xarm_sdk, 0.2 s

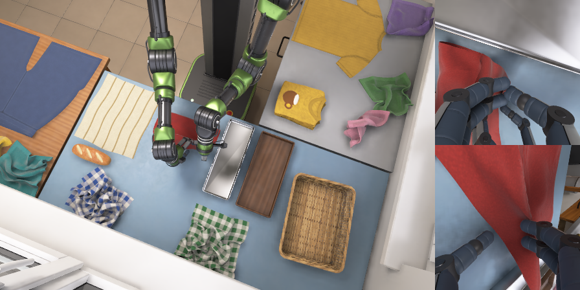R 563 61 36, -60 20 -77, -78 5 62, 33, tips 0 -26 146, 12 25 147, -12 25 147. L 561 147 95, 0 0 -100, 98 21 0, 0, tips 0 5 142, 12 -6 144, -12 -5 144. Base. Camera 784 273 1268, -22 -7 -97, -36 93 1
right.set_servo_cartesian([563.4, 60.8, 35.9, 141.3, 7.6, -99.5])
right.set_gripper_position(225)
right.move_thumb(0.0, -26.0, 145.7)
right.move_index(11.5, 24.5, 146.9)
right.move_middle(-11.5, 24.5, 146.6)
left.set_servo_cartesian([560.9, 147.2, 95.4, 179.9, 0.0, 102.3])
left.set_gripper_position(0)
left.move_thumb(0.0, 4.8, 141.5)
left.move_index(11.5, -5.6, 143.9)
left.move_middle(-11.5, -5.5, 144.0)
base.move(0.0, 0.0, 0.0)

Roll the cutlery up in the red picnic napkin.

right.set_servo_cartesian([575.9, 60.1, 38.8, 142.9, 6.7, -99.8])
right.set_gripper_position(226)
right.move_thumb(0.0, -25.6, 145.7)
right.move_index(11.5, 24.2, 146.8)
right.move_middle(-11.5, 24.2, 146.5)
left.set_servo_cartesian([569.7, 149.6, 94.5, 179.9, -0.1, 102.3])
left.set_gripper_position(1)
left.move_thumb(0.0, -1.8, 138.1)
left.move_index(11.5, -0.5, 141.4)
left.move_middle(-11.5, -0.3, 141.6)
